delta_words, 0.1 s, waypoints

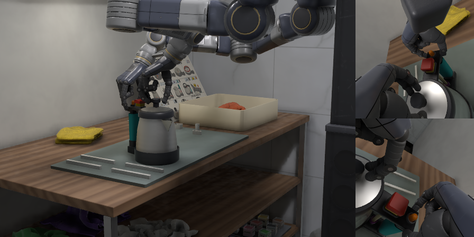R -149 290 1669, 0 100 1, -76 1 -65, 20, tips 16 22 124, 16 71 125, 6 45 63, -10 43 56, -22 41 51. L -66 255 1574, 1 100 0, 97 -1 -23, 34, tips 15 -23 124, 24 -71 125, 7 -71 125, -10 -40 66, -22 -39 59. Base. Camera 456, 0 20 98, 100 1 0

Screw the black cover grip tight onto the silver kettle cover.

R right 1 near 1 close 15t502521494i501481495m500500500r500500500l500500500 L right 1 ccw 6 open 1t500500500i500500500m500499500r500500500l501500500 B500500500
